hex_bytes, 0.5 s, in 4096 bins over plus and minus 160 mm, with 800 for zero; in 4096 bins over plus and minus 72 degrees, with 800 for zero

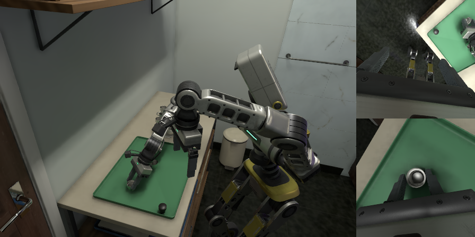R -174 825 778, -45 86 -25, -49 0 87, 43. L 38 467 540, 0 100 0, -33 0 95, 110. Base. Camera 869, 2 52 86, 100 -5 0

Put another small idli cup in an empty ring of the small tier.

89F8136D3800800800B85800800800800800800000800800800
